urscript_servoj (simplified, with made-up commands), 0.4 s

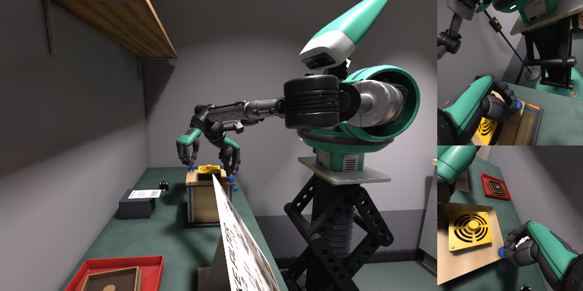R joints 67 47 -65 99 74 -63 1, 519 -109 195, -1 -2 -100, 68 73 -3, 2, tips 16 40 123, 23 56 125, 6 57 124, -10 40 65, -22 39 59. L joints 94 35 -100 96 128 -72 -80, 377 28 197, 0 0 -100, 67 74 0, 7, tips 15 -36 124, 24 -58 126, 6 -58 125, -10 -40 66, -22 -39 59. Torso joints 367. Base. Camera 479 788 450, -8 -98 -21, -100 8 0
right: servoj([1.1684, 0.8120, -1.1397, 1.7359, 1.2848, -1.1050, 0.0181])
right: rq_move(249)
right: set_thumb([0.016, 0.040, 0.123])
right: set_index([0.023, 0.056, 0.125])
right: set_middle([0.006, 0.057, 0.124])
right: set_ring([-0.010, 0.040, 0.065])
right: set_little([-0.022, 0.039, 0.059])
left: servoj([1.6413, 0.6099, -1.7366, 1.6729, 2.2398, -1.2620, -1.3942])
left: rq_move(235)
left: set_thumb([0.015, -0.036, 0.124])
left: set_index([0.024, -0.058, 0.126])
left: set_middle([0.006, -0.058, 0.125])
left: set_ring([-0.010, -0.040, 0.066])
left: set_little([-0.022, -0.039, 0.059])
set_torso([0.367])
set_base([0.000, 0.000, 0.0000])

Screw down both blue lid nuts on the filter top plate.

right: servoj([1.1790, 0.7444, -1.1035, 1.5520, 1.5681, -1.1907, -0.5224])
right: rq_move(234)
right: set_thumb([0.015, 0.036, 0.125])
right: set_index([0.024, 0.058, 0.126])
right: set_middle([0.006, 0.058, 0.125])
right: set_ring([-0.010, 0.040, 0.066])
right: set_little([-0.022, 0.040, 0.059])
left: servoj([1.6023, 0.4700, -1.7335, 1.5169, 2.2367, -1.4745, -1.6932])
left: rq_move(234)
left: set_thumb([0.015, -0.035, 0.124])
left: set_index([0.023, -0.058, 0.126])
left: set_middle([0.006, -0.059, 0.125])
left: set_little([-0.021, -0.039, 0.059])
set_torso([0.366])
set_base([0.000, 0.000, 0.0004])
